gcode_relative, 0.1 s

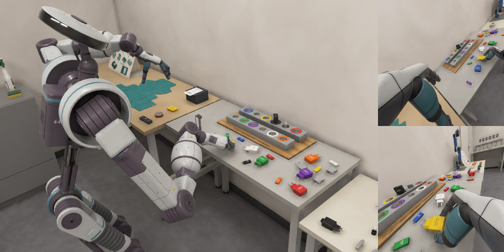R 707 -35 22, 65 27 -71, 38 -92 0, 22, tips 21 27 153, 23 85 155, 8 54 81. L 535 397 325, 0 1 -100, -97 26 0, 119, tips 22 14 152, 30 -130 154, 6 -130 154. Base. Camera -148 -1252 1008, 40 77 -50, 86 -51 -9

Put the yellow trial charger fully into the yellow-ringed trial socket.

T1 G91 G1 X4.6 Y1.3 Z6.3 A-0.5 B1.3 C1.9 S7.4
